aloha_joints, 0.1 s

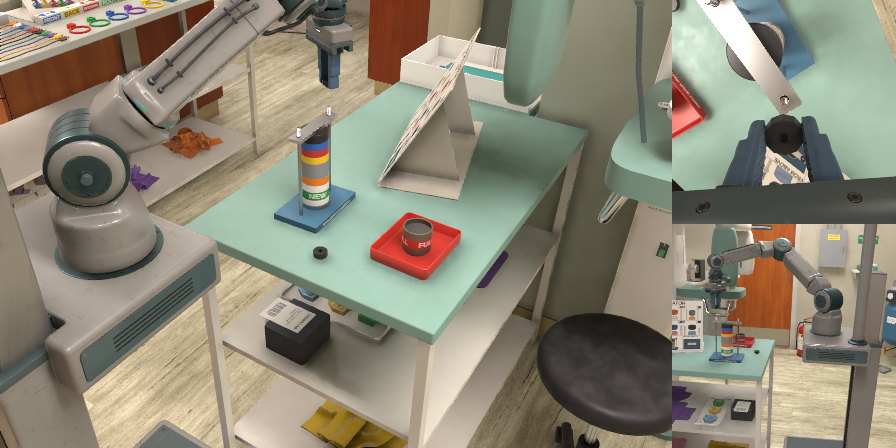R joints 42 52 67 85 -49 75 -124, 627 -42 286, 0 0 -100, 46 89 0, 27. Torso joints 604. Base. Camera -455 -750 820, 69 44 -57, 54 -84 0
[0.741, 0.910, 1.162, 1.484, -0.848, 1.309, -2.167, 0.25, 0.604, 0.000, 0.000, 0.000]

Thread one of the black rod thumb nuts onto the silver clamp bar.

[0.744, 0.924, 1.173, 1.488, -0.866, 1.310, -2.248, 0.16, 0.604, 0.000, 0.000, 0.000]
